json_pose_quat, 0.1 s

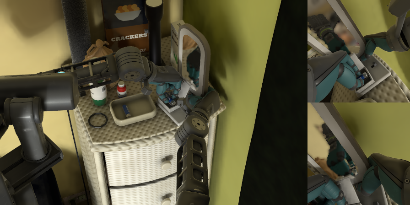R 778 192 42, 34 86 -39, 94 -35 5, 10, tips 11 34 121, 20 58 125, 4 59 125, -11 60 120. L 702 228 41, 8 -2 -100, -97 22 -8, 2, tips 15 -34 124, 16 -57 126, 7 -44 65, -10 -41 57. Base. Camera -44 -521 1171, 45 50 -74, 73 -69 -2
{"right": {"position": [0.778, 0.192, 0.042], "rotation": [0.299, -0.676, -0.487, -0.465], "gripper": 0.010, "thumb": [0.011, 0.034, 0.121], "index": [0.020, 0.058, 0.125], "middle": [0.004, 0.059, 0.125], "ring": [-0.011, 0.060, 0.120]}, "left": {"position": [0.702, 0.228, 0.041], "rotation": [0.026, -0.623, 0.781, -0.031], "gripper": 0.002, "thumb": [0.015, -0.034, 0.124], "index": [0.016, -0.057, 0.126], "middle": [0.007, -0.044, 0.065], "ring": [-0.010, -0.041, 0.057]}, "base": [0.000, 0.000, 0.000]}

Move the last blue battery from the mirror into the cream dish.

{"right": {"position": [0.774, 0.192, 0.031], "rotation": [0.297, -0.679, -0.494, -0.456], "gripper": 0.000, "thumb": [0.019, 0.064, 0.107], "index": [0.020, 0.033, 0.113], "middle": [0.005, 0.045, 0.119], "ring": [-0.012, 0.058, 0.120]}, "left": {"position": [0.700, 0.229, 0.048], "gripper": 0.000, "thumb": [0.017, -0.049, 0.119], "index": [0.019, -0.041, 0.120], "middle": [0.007, -0.044, 0.062], "ring": [-0.010, -0.042, 0.056]}}
